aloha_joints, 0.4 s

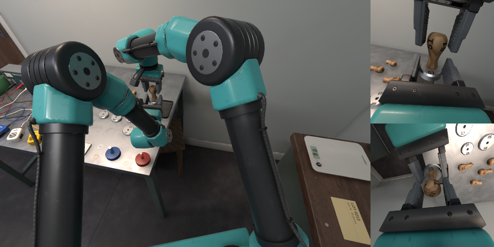R joints -29 48 78 -19 66 61, 675 17 231, 0 0 -100, 39 92 0, 44. L joints -21 52 121 2 -88 160, 668 19 180, 94 -28 20, -29 -96 0, 51. Camera 47 -13 699, 65 -11 -75, -17 -99 0
[-0.369, 0.912, 2.110, 0.029, -1.543, 2.801, 0.54, -0.503, 0.833, 1.361, -0.335, 1.147, 1.073, 0.47]

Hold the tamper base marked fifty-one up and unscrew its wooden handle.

[-0.369, 0.912, 2.110, 0.029, -1.544, 2.801, 0.42, -0.502, 0.833, 1.362, -0.333, 1.144, 1.920, 0.47]
